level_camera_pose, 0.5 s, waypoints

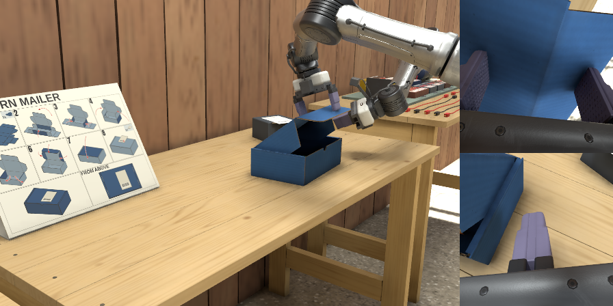R 340 335 1589, -86 43 27, 18 -25 95, 0. L 257 276 1469, 28 94 -19, 79 -34 -51, 94. Camera 451, 0 26 96, 100 0 0
R585584647414543527518475595000 L564569617528594481579466449094

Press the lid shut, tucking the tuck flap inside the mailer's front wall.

R573584658436576506471469591000 L564569617529594481579466449094
